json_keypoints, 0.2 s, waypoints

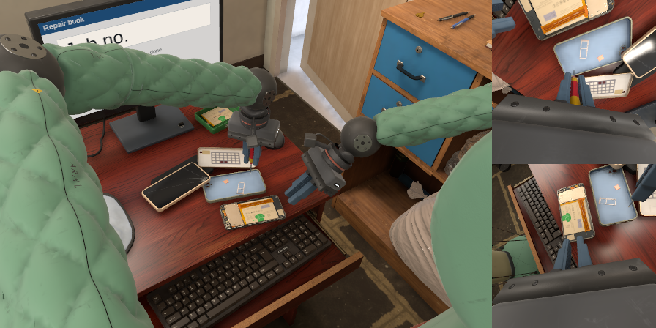R 587 -260 48, 18 64 -74, 96 -27 0, 13. L 722 -232 66, 0 0 -100, 76 66 0, 13. Base. Camera 95 211 824, 58 -40 -71, -53 -85 4
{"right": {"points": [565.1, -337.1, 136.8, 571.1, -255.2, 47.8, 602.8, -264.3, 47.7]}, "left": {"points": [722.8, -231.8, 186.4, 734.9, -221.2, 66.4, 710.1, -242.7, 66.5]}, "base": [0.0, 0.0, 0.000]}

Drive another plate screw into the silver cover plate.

{"right": {"points": [565.4, -337.3, 136.7, 571.2, -255.3, 47.7, 603.0, -264.3, 47.6]}, "left": {"points": [722.1, -231.5, 188.1, 730.1, -225.3, 68.2, 714.4, -237.7, 68.1]}}
